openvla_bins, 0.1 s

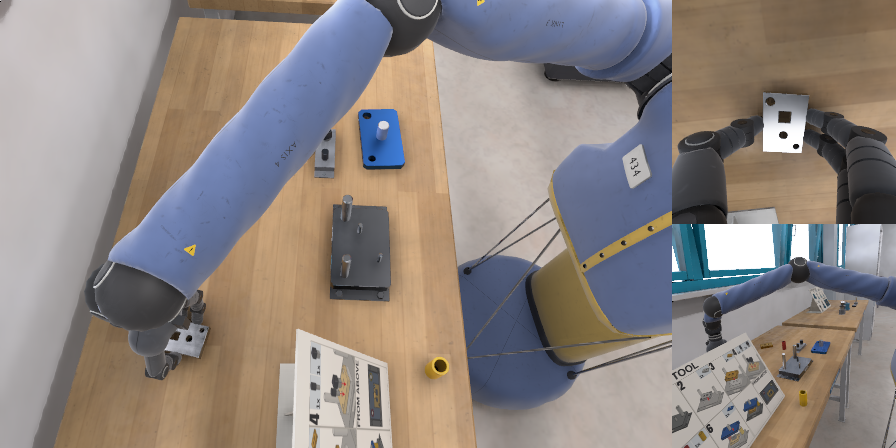R -276 200 761, -4 45 89, 20 -87 45, 52, tips 0 -38 177, 15 37 178, -15 37 178. Base. Camera 801, 4 -46 -89

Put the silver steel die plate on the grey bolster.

128 128 128 128 128 128 59 128 130 128 128 126 128 128 126 128 128 128 128
